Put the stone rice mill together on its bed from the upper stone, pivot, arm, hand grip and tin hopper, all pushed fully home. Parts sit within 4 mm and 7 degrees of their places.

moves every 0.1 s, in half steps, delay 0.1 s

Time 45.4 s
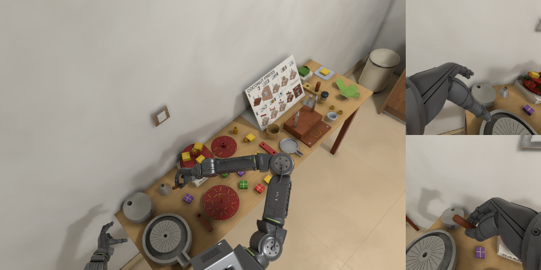C554 R438795393452577458435501576012t512525604i520548606m505549605r492536547l482535542e550757389 L374796341546569557572509431081t513511603i520411604m505410605r492467557l482468554e375792228

R490504492499500502500 L511498508t500491501i500512501m500509500
R479512484498500504500 L523500520t500489501i500514501m500512500
R460522473495500504500 L543502537498502499500t500488500i500512500m500512500
R441534463494500506500 L563504555499502497500t500489500i500511500m500512500
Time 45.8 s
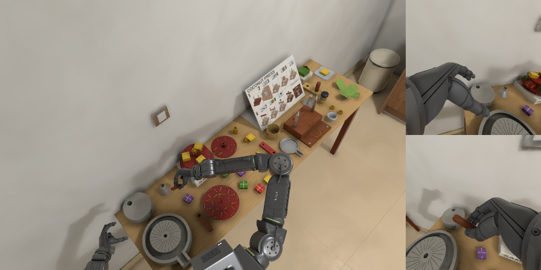C554 R435797392451576457435500576012t512525604i520548606m505549605r492536547l482535542e546757390 L377796343546569557572509431065t513501605i520425606m505421605r492467556l482467551e374793231

R421544452492500510500 L581504572499502497500t500489500i500504500m500511500
R413550446492500511500 L588504580499502497500t500494500i500504500m500505500
R415548447492500511500 L587502578499502497500t500499500i501500500m500501500
R426542452492500511500e420542513 L579502568499502497500t500492499i500506499m500504499r500500499l500500499
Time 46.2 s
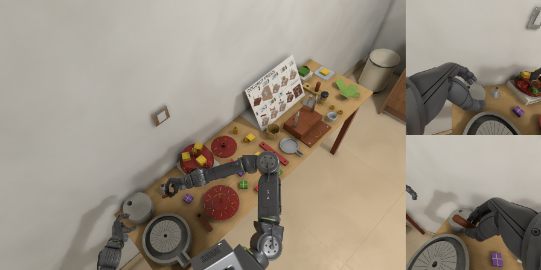C554 R421804383447571454434501575012t512525604i520548606m505549605r492536547l482535542e531760393 L390797356548569555571507430045t513490605i520432606m505432605r492467556l482467550e373798249

R445530463e439536507 L559502551499502497500t500498500i500501500m500502500r500499500
R464518474496502507500e457528504 L539500533t500492499i500505499m500505499r500500499
R483508486e478518502 L522498514t500502500i500498500m500499500r500500501
Ll501500500
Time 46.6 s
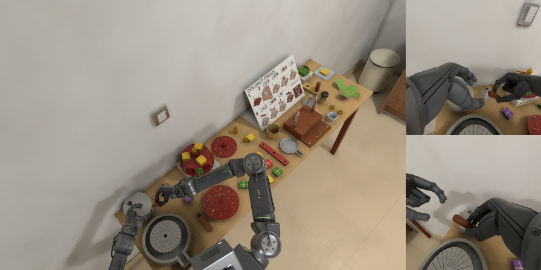C554 R411810377444567451434500575012t512525604i520548606m505549605r492536547l482535542e523765395 L400798366549568554570505429036t513484604i520436605m505435605r492466555l482467550e375800259

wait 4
L501500498
R503500499
hold
R503500499
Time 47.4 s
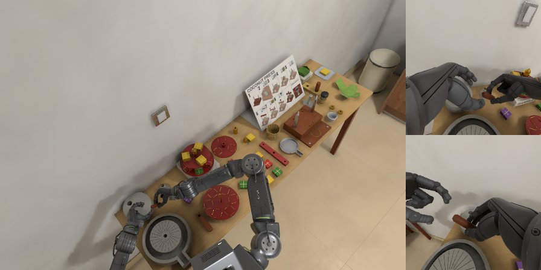C554 R411810377444567451435500576012t512525604i520548606m505549605r492536547l482535542e523766395 L401798366549568554570506429042t513488604i520433605m505433605r492466556l482467550e375801259

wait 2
L505502503
L508508507499500502500
L513516514
L515524518498502504500
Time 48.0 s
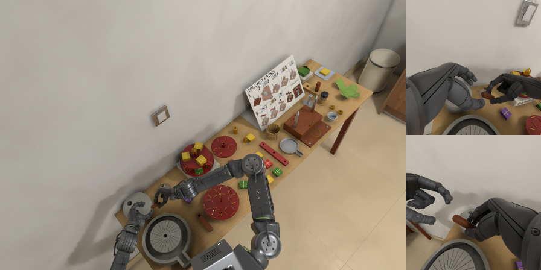C554 R411810377444567451435500576012t512525604i520548606m505549605r492536547l482535542e523766395 L402799367549569554570506429042t513488604i520433605m505433605r492466556l482467550e375801260

L519526520
L521526520
L518522517
L516518513
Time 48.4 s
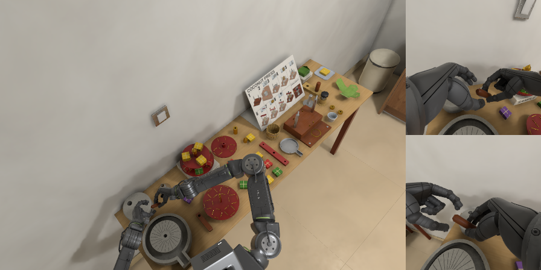C554 R411810377444567451435500576012t512525604i520548606m505549605r492536547l482535542e523766395 L405804371548570553569506428042t513488604i520433605m505433605r492466556l482467550e377804264

L511514508
L509508505e502500508
L505504503
hold
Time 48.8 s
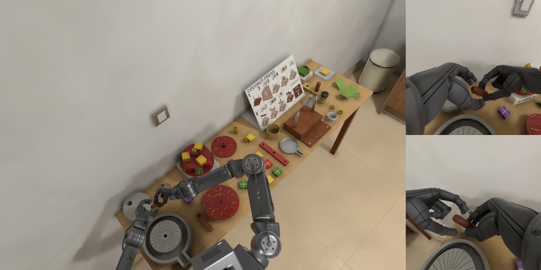C554 R411810377444567451435500576012t512525604i520548606m505549605r492536547l482535542e523766395 L406806373548570553570506428042t513488604i520433605m505433605r492466556l482467550e377805265

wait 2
Lt500495500i500505500m500504500
hold
Lt500495500i500505500m500504500
Lt500496500i500504500m500504500
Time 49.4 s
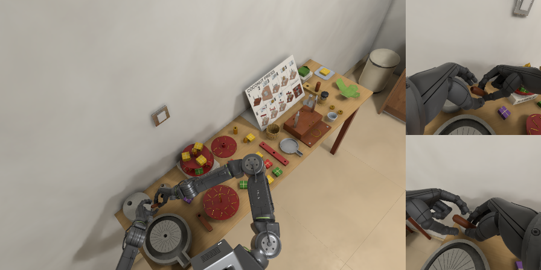C554 R411810377444567451435500576012t512525604i520548606m505549605r492536547l482535542e523766395 L406806373548570553570506428034t513484604i520438605m505437605r492466556l482467550e377805265

Lt500497500i500504500m500504500
Lt500497500i500504500m500504500
Lt500497500i500504500m500504500
Lt500496500i500504500m500504500
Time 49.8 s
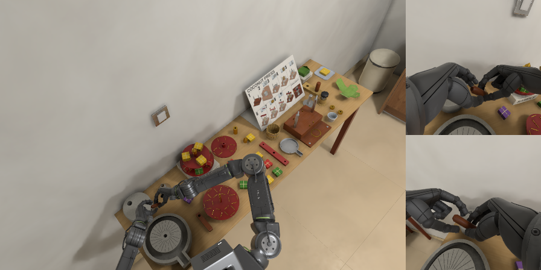C554 R411810377444567451435500576012t512525604i520548606m505549605r492536547l482535542e523766395 L406806373548570553570506428026t513480604i520443605m505441605r492466556l482467550e377805265

Lt500496500i500504500m500504500
Lt500496500i500504500m500504500
Lt500496500i500505500m500504500
Lt500496500i500505500m500504500
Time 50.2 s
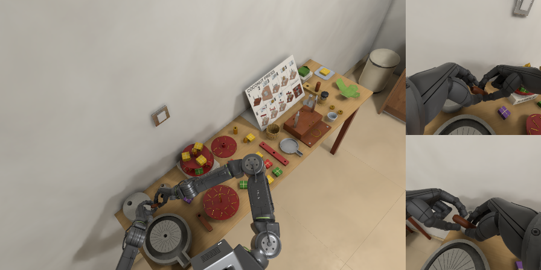C554 R411810377444567451435500576012t512525604i520548606m505549605r492536547l482535542e523766395 L406806373548570553570506428016t513476604i520447605m505446605r492466556l482467550e377805265

Lt500501500i500505500m500504500
Li500505500m500504500
Li500500499m500504501
Li500499500m500504501
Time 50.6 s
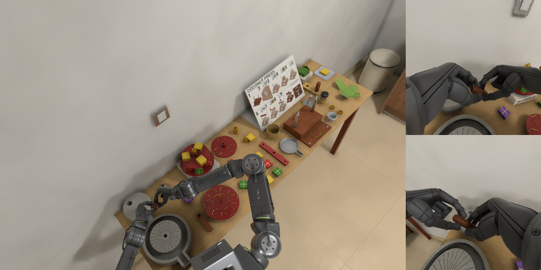C554 R411810377444567451435500576012t512525604i520548606m506549605r492536547l482535542e523766395 L406806373548570553570506428012t513477605i520452606m505451605r492466556l482467550e377805265

Lm500503500
Lt500494499i499504499m500502498r500500499
Lt500492498i499506498m500502497r500500497l500500498
Lt500494499i499504499m500502498
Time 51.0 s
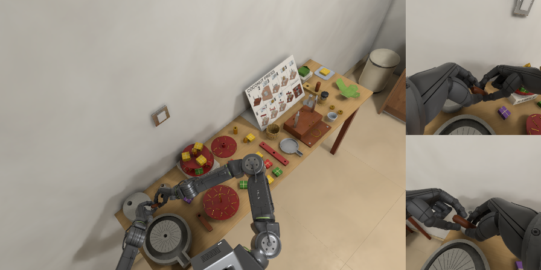C554 R411810377444567451435500576012t512525604i520548606m506549605r492536547l482535542e523766395 L406806373548570553570506428011t513476604i520452605m505453605r492466555l482467550e377805265

Lt500494499l500500498
Lt500493498i499504499m499503499r500500498l500500498
Lt500492498i499505499r500500498
Lt501491497i499506498m500504498r500500498l500500498
